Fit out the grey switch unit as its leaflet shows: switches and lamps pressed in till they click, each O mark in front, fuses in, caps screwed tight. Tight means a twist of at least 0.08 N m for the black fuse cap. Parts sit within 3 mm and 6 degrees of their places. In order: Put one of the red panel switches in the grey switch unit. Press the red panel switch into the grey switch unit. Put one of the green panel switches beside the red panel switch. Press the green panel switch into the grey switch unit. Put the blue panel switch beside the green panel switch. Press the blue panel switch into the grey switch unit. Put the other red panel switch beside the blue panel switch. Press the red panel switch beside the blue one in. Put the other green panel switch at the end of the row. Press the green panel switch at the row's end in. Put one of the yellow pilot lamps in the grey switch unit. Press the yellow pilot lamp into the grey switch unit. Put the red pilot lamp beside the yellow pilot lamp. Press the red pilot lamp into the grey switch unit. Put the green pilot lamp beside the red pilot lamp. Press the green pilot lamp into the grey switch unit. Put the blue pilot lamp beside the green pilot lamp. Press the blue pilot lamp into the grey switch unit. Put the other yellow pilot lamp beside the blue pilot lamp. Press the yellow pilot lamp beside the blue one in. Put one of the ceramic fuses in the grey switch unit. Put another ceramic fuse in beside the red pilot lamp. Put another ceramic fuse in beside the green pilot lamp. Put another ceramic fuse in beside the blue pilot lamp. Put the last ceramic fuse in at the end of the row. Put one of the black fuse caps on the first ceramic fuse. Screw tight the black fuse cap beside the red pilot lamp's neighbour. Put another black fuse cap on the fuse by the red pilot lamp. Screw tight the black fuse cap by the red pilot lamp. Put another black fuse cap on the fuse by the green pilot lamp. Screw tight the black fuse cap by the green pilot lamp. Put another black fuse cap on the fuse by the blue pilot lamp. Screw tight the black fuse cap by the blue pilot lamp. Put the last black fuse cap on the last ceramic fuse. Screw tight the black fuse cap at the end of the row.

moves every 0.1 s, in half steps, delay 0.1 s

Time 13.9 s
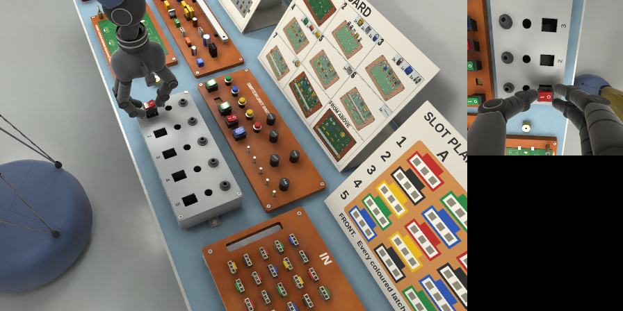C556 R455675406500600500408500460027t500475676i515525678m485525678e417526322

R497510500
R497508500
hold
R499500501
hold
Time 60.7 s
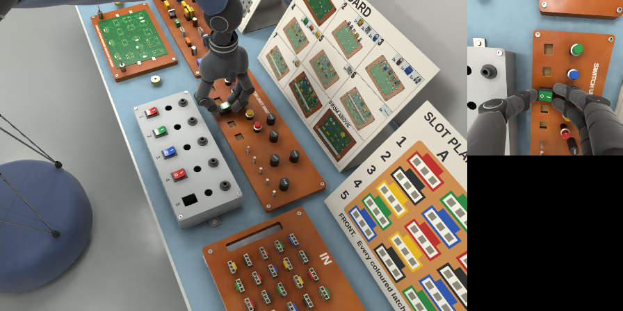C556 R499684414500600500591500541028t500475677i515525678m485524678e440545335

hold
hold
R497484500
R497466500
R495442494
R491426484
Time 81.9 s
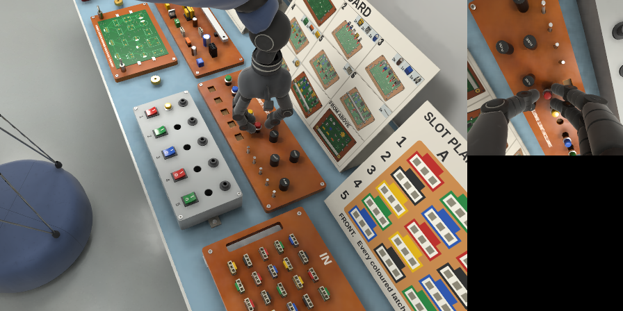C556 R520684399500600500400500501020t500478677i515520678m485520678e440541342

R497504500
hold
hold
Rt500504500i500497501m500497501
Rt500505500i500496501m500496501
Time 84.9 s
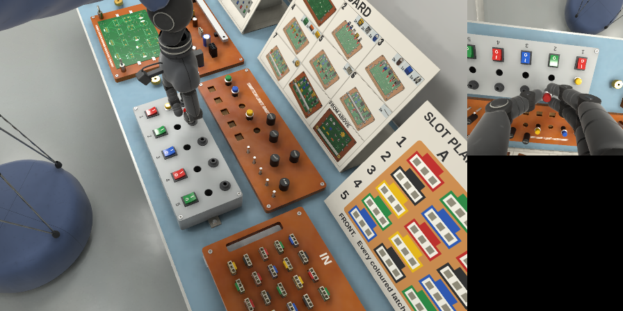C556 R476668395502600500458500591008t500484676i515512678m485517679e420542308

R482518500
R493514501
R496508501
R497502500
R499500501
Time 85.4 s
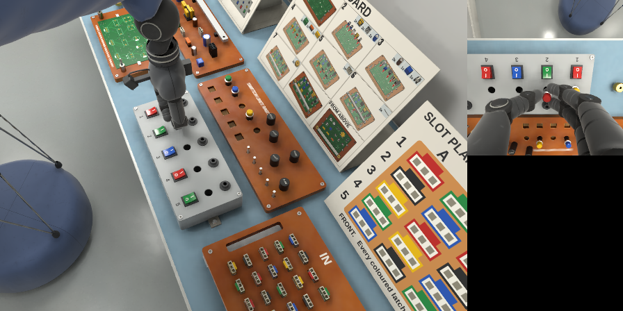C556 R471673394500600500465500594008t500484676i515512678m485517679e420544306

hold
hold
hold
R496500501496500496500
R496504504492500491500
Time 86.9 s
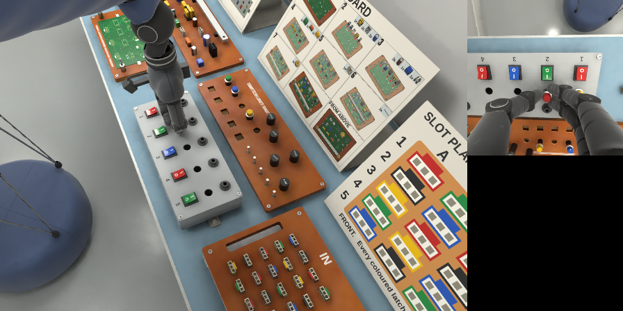C556 R471676395505600496465505594008t500484677i515512678m485517679e423543309

hold
R499502501
R497504500t500504498i500499499m500496498
R497502500t500501500i500499500m500499500
Rt500499500i500501500m500501500
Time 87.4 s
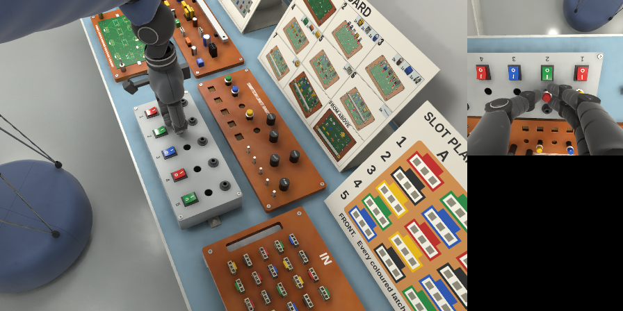C556 R471677394504600496465505594008t500484677i515512678m485516679e423544309

Rt500498500i500502500m500502500
Rt500497500i500504500m500503500
Rt500496500i500505500m500504500
Rt500496500i500507500
Rm500502500
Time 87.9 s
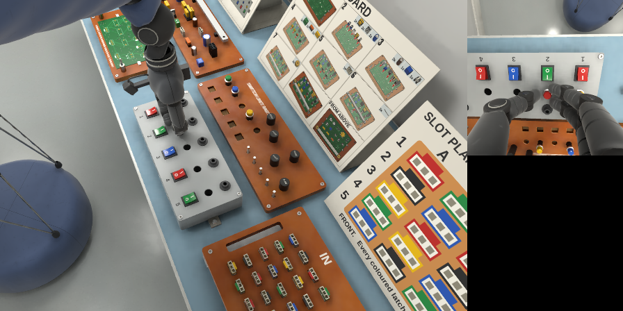C556 R471677394505600496465505594015t500480677i515516678m485520679e423544309

Rm500500499
hold
R497496503
R497486503501500501500
R496476504504500504500
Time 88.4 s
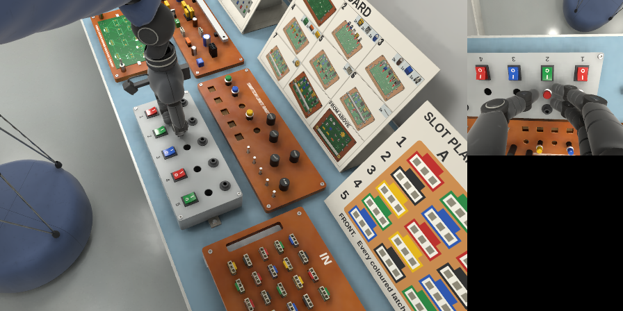C556 R471677395504600497465505594021t500478677i515521678m485520678e423544309

R493478514505500506500
R491486526505500506500
R490494531e512506511
R490498525
R493506514
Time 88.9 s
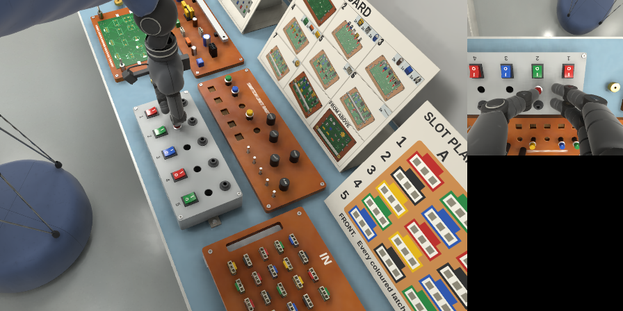C556 R470674400500600500465500594021t500478677i515521678m485521678e423543310

R496510504
R496514501
R497520500
hold
Rt500500501
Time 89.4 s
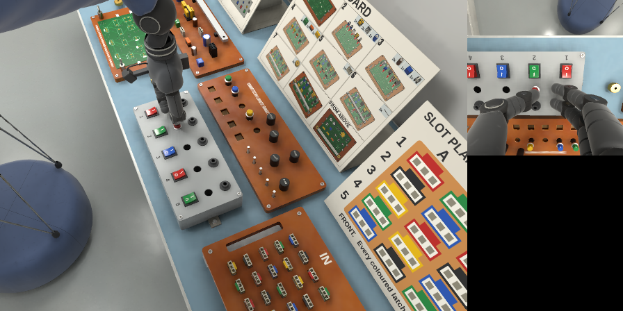C556 R470675401501600499465501594020t500478676i515521678m485521678e424543312

hold
R496516501
hold
Rt500499502
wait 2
R496504501t500500501i500498500m500499500
R500492506t500502499i500496499m500497499
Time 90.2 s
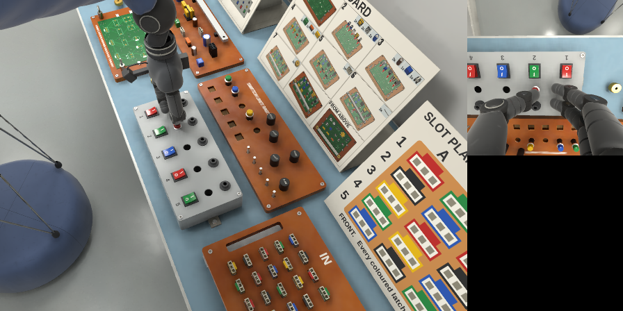C556 R470675401501600498465502594020t500478676i515521678m485521678e425542313

R514478522504508502500t500501500i500499500m500499500
R533466543503516500500i500501500
R550472563503526500500t500499501m500501501
R562484576500536500500
R569494581500540500500
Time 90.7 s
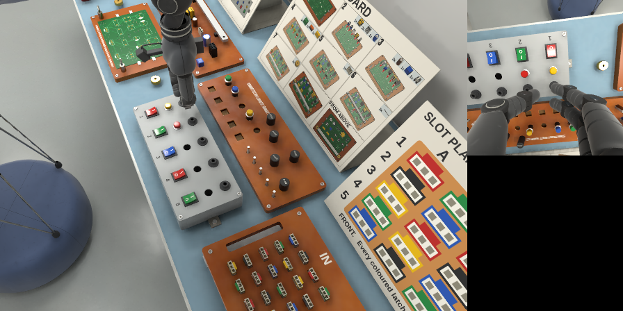C556 R480670413500600500483500599019t500478677i515520678m485520678e430538326

R569496581501540499500
R567498579501540499500
R563500575501538499500
R553510566501530499500
R540518548500520497500
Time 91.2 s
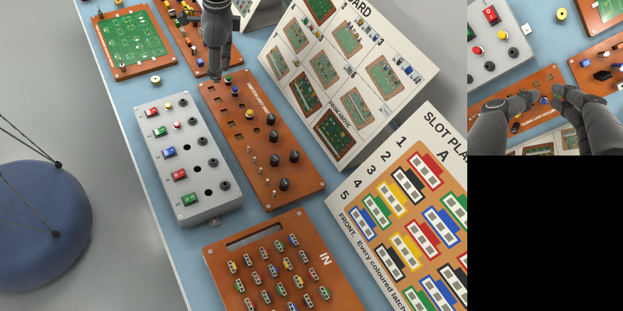C556 R498671433499600500517501599019t500478677i515520678m485520678e441539349

R522522528500510497500
R506522510503504497500
R499514501
R497508500
R499504501
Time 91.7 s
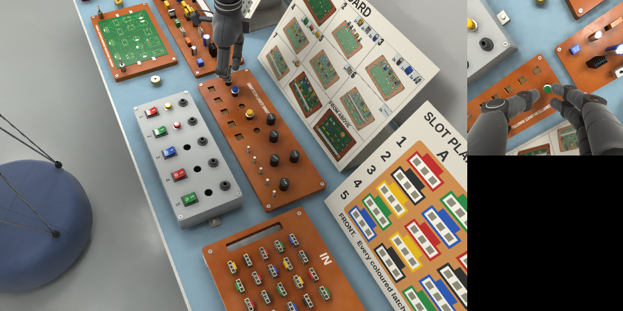C556 R501676437500600500522500598019t500478677i515520678m485520678e444542353

R499504501
hold
hold
hold
R496496501
hold
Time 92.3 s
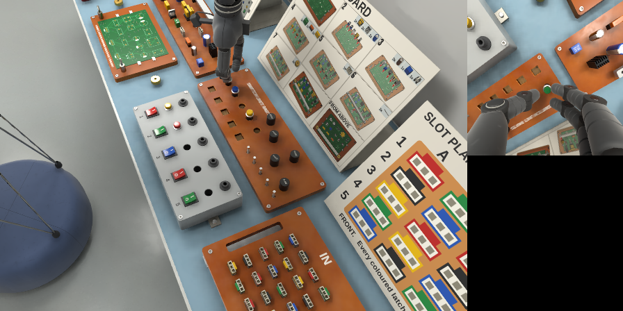C556 R501678437500600501522499598019t500478677i515520678m485520678e444542353

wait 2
R496504501
R494512502
R496520501
R497522503499500499500e515522505
R499520501
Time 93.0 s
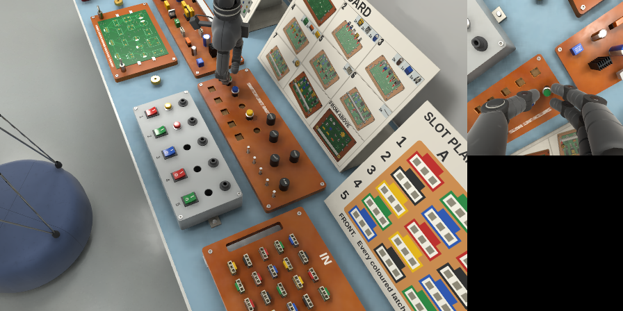C556 R500680437500600501522499598019t500478677i515520678m485520678e445544353

R497516500
R497510500500500500500
R497504500
hold
Rt500505500i500496500m500495500
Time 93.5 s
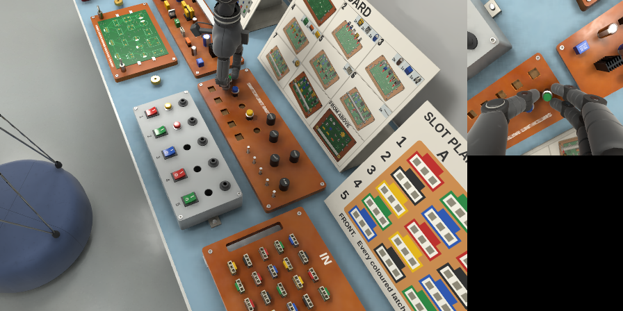C556 R501685438500600500522500598019t500478677i515520678m485520678e447546354

Ri500495500m500494500
Rt500505500i500495500m500494500
Rt500505500i500495500m500494500
Rt500501500i500495500m500499499
Rt500502499i500499500m500497499
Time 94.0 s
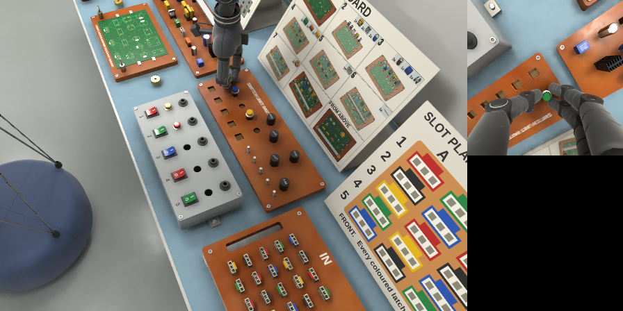C556 R501685437500600500522500598010t500483677i515515678m485515679e447546354

Rt500505498i500498499m500495498
hold
Rm500496499
Rt500504499
Ri500498499
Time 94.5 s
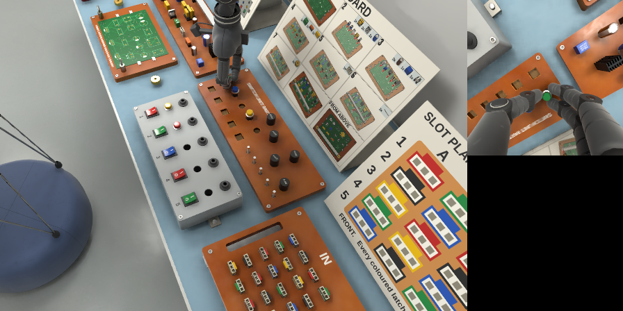C556 R501685437500600500522500598009t500484677i515515678m485515679e447546354

hold
hold
R496486501
R496470501
R496446498500498500500t500504498
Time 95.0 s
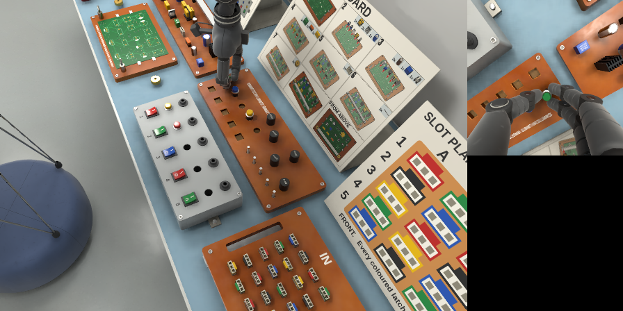C556 R500684437500600500522500598009t500483677i515515678m485515679e447546354

R491430490500496500500
R481430463500488500500
R471442434500482500500i500497499m500496498
R464464414500478500500m500495498
R459484405499474501500
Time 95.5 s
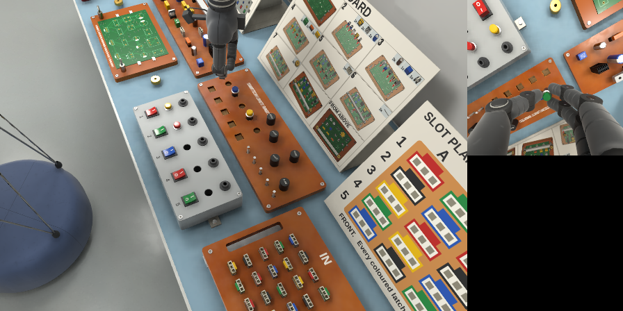C556 R497668427501600501512499599009t500484677i515515678m485514679e437538339

R459496403499474501500
R461498404499474501500m500496499
R459498403499474501500e462522411
R458498404497474500500e459526411
R459500405497476500500
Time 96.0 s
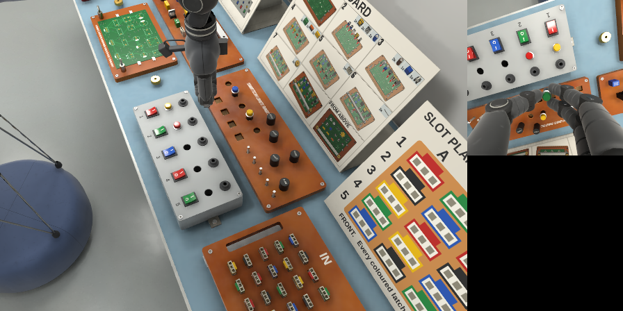C556 R488667404500600501490499600009t500483677i515515678m485514679e427540319

R462500408499478501500
R465506421499482501500
R474510440497490500500
R484514464496496501500
R492516485
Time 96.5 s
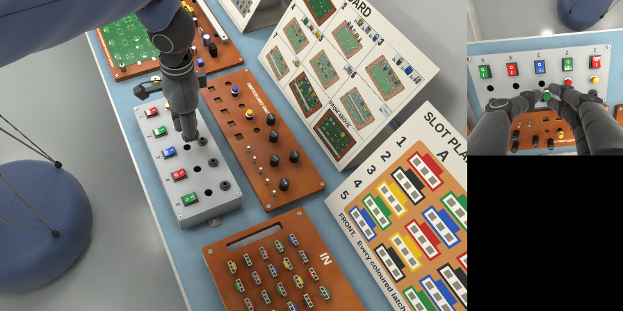C556 R478669381501600501473499596009t500483677i515515678m485514679e415549297

R497514497
R497508500
R497504500
hold
R497500500
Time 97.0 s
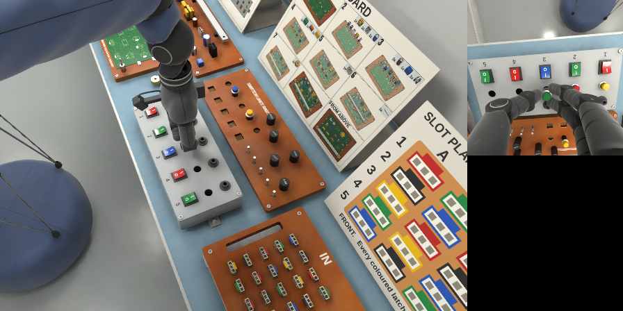C556 R478673380500600500473500596009t500483677i515515678m485514679e416549297

hold
hold
hold
hold
R498498504497500500500
R500502506494500500500
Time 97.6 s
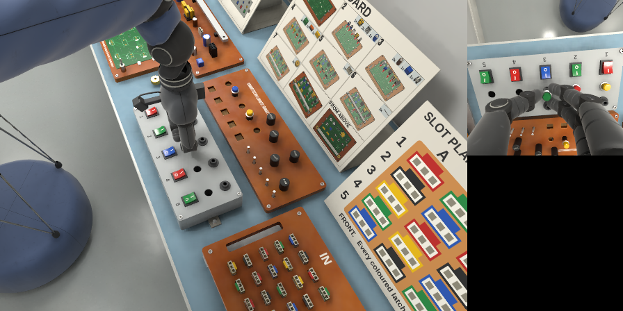C556 R478673380500600500473500596009t500483677i515515678m485514679e416550297

R500506506
R497506503
R496506498
R497506500
hold
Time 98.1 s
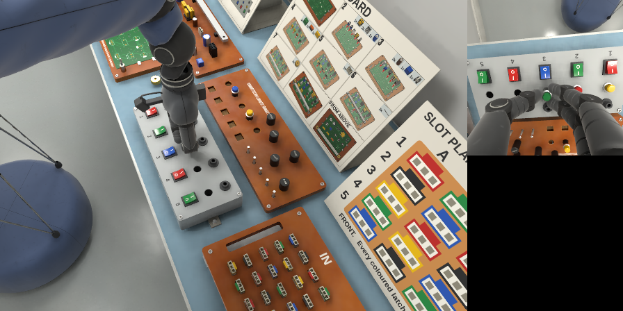C556 R478676380500600497473502596009t500483677i515515678m485514679e418549300

hold
R497496500
hold
hold
hold
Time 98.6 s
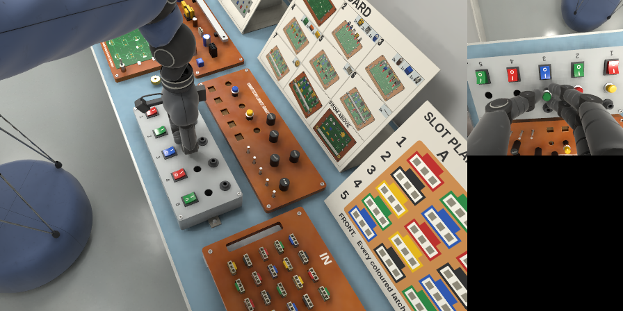C556 R478676380500600497473503596009t500483677i515515678m485514679e418549300

hold
R496502501
R496506501t500503499m500497499
R497504500t500501500i500499500m500499500
Rt500499500i500501500m500501500
Rt500498500i500502500m500502500
Rt500497500i500504500m500504500
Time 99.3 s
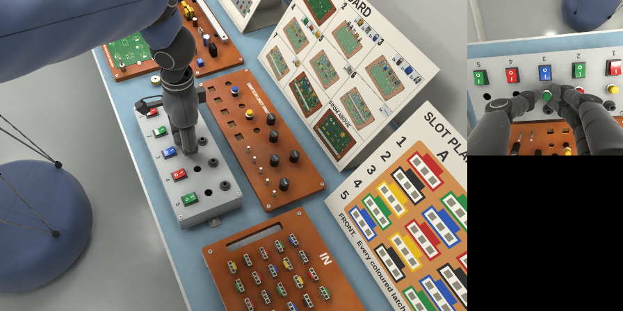C556 R478677380500600497473502596010t500483677i515515678m485515679e419549300

Rt500496500i500505500m500505500
Rm500507500
Rt500498499m500506499
hold
Rm500500499
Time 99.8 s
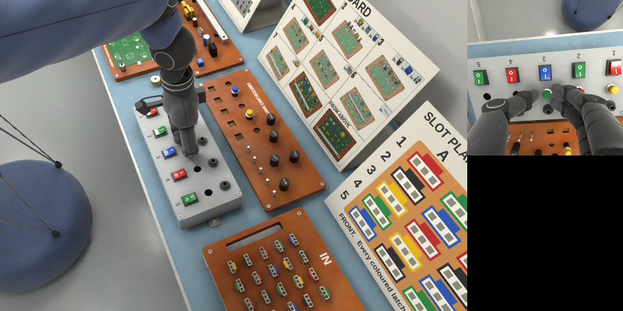C556 R478677380500600497473503596020t500478677i515520678m485522679e419549300

Rm500498500
R496486501
R496476504503500500500
R492476515504500499500
R490486525
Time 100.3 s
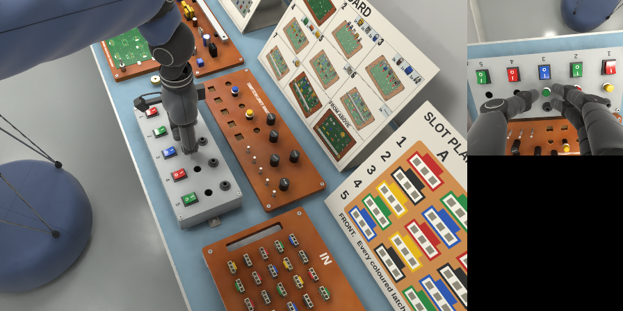C556 R478674381500600499473501596020t500478676i515520678m485521678e418549299

R488494529
R490500525501500501500
R495506515
R497508505
R497512500
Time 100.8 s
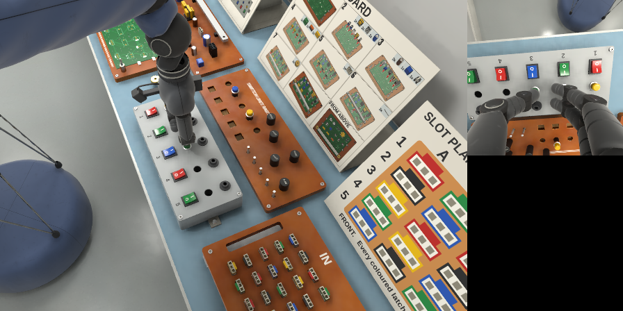C556 R476674386500600500473500596020t500478676i515520678m485521678e419548302

R497518500t500500501
hold
R497516503
Rt500499502
hold
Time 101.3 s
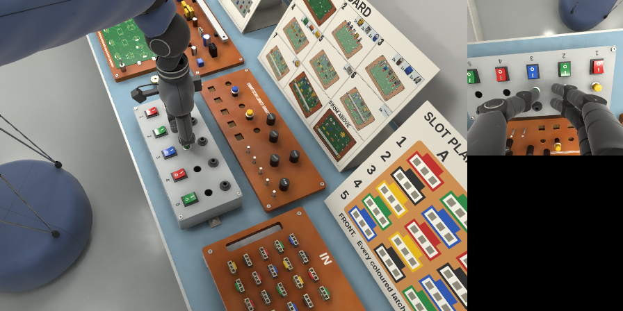C556 R476675386501600498473502596020t500478675i515520678m485521678e420547303

hold
R499504501t500499501i500498499m500499500
R500490506t500502500i500497499m500497499
R515476526i500497499
R531466550t500500501i500501500m500500501
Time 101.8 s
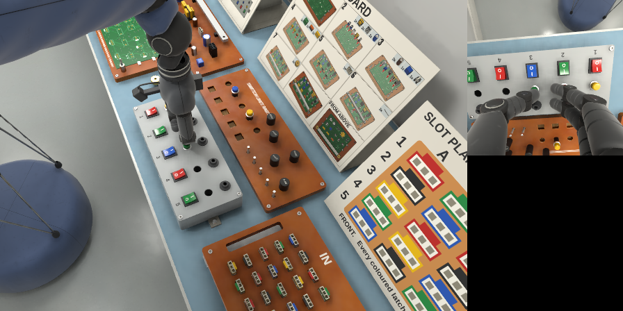C556 R477674387500600499473501596018t500479676i515519678m485519678e420547303

R547472571t500499501m500501501
R556484584501502499500
R561492587
R563496586501502499500
R561498587
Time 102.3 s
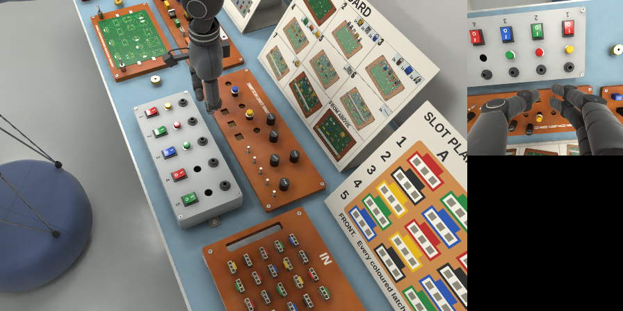C556 R493670409499600499474500597019t500478677i515520678m485520678e432538329

R558500587
R549508574500502497500
R540516558
R523522533
R509522513
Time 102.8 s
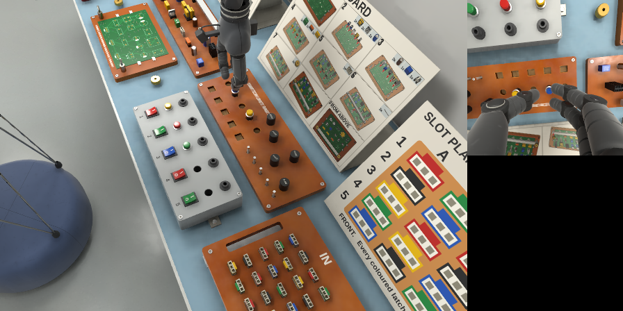C556 R505673427499600499475501597019t500478677i515520678m485520678e440538348

R499516501
R497510500
hold
R497502500
R497500500
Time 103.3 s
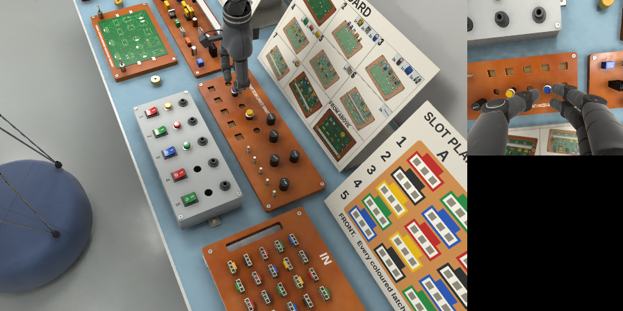C556 R506677428500600500475500597019t500478677i515520678m485520678e442540350

hold
hold
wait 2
R496504501
R496512501
R496520501
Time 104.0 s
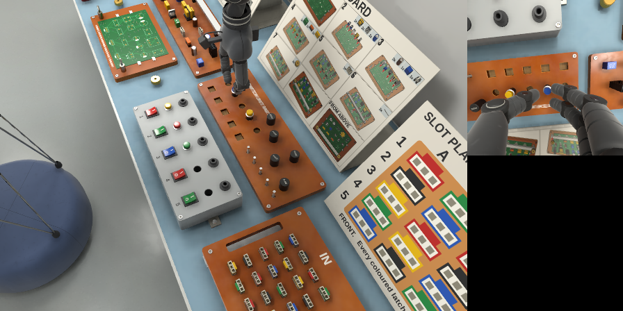C556 R506679427500600500475500597019t500478677i515520678m485520678e443541349

R497522503
R497520503
R499516501
R497510500
R497504500
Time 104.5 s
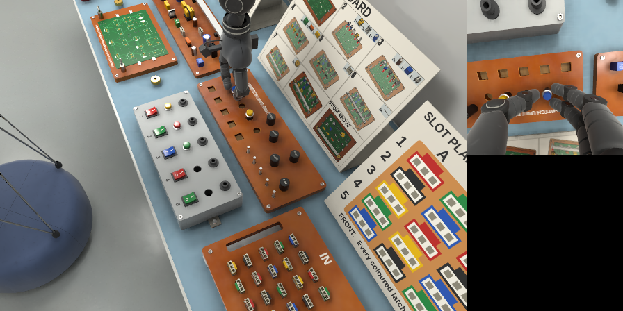C556 R506685428500600500475500597019t500478677i515520678m485520678e445544350

hold
hold
Rt500506500i500496501m500494500
hold
Rt500506500i500495500m500494500
Rt500501500i500494500m500498500
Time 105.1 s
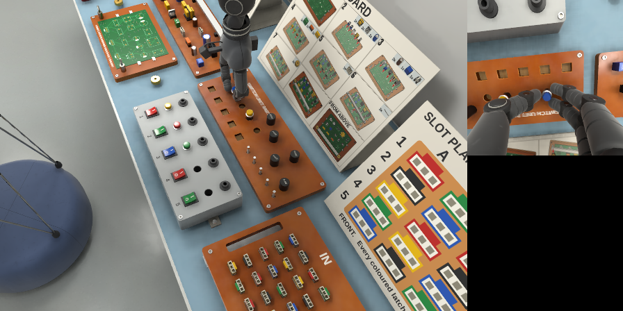C556 R506685428500600500475500597012t500482677i515518679m485516679e445544350

Ri500494499m500499499
Rt500504498i500498499m500496498
R497498500t500506498
Rm500497499
Ri500498499
